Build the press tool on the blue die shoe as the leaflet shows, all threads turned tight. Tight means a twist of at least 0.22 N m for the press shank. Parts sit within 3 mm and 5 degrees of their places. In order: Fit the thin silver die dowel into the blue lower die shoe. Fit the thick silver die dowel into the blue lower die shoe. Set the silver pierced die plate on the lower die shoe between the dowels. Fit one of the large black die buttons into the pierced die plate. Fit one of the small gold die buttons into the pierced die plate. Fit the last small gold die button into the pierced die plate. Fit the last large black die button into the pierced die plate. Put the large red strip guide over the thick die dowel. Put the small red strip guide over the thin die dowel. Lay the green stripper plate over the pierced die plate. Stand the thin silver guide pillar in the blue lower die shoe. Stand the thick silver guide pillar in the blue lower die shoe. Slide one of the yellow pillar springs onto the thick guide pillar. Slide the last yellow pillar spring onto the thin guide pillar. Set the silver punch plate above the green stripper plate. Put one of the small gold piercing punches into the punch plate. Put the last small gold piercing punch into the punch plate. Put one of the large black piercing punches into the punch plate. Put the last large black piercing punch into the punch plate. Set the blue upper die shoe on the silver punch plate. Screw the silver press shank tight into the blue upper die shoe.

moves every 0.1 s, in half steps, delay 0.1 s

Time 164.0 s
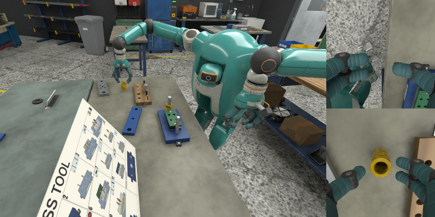C535 R436625499500600500598500519043t500470645i512529647m488529646e474552561 L567598360500600500402500483030t500524630i512477631m488477631e642537353

R500520500m500489500
Rt500502500i500498499m500499500
Rt500503498i500497498m500498499
R500502500t500507497i500494497m500496498
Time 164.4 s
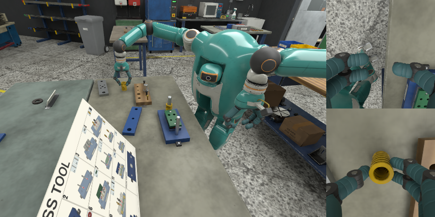C535 R436628499500600500598500519028t500477645i512522646m488522646e474553561 L567598360500600500402500483030t500524630i512477631m488477631e642537353

R500502500t500509497i500493498m500494498
Rt500509498i500493499m500494499
Rm500494499
hold
Rt500507498m500495499
R501498498t500506498i500495498m500496499
R503484495
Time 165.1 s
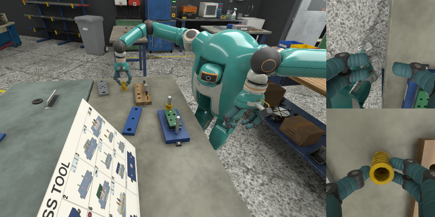C535 R436628499500600500598500519025t500478645i512521646m488521646e474553561 L567598360500600500402500483030t500524630i512477631m488477631e642537353

R510468487
R523462465
R540464442
R550470425t500508497i500493498m500494498e481498466
